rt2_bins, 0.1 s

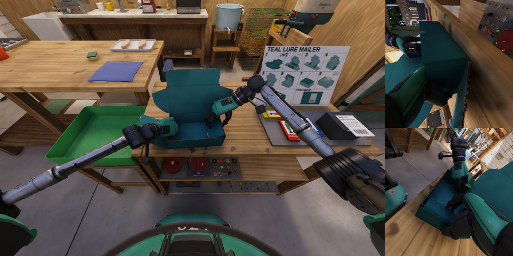R 492 -109 62, -1 9 -100, -9 99 9, 42, tips 15 18 124, 24 75 125, 6 75 125, -10 40 66, -22 39 59. L 513 101 28, 79 10 -60, -11 99 2, 0, tips 12 -39 122, 18 -51 124, 7 -51 123, -10 -43 56, -22 -42 51. Base. Head 0 46. Camera 115 -1 496, 64 0 -77, 0 -100 0

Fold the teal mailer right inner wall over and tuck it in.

0 128 128 128 124 128 128 153 128 129 128 128 128 128 128 128 128 128 128 128 128 128 128 128 129 124 128 129 128 255 128 128 128 128 128 128 128 128 128 128 128 128 128 128 128 128 128 128 128 128
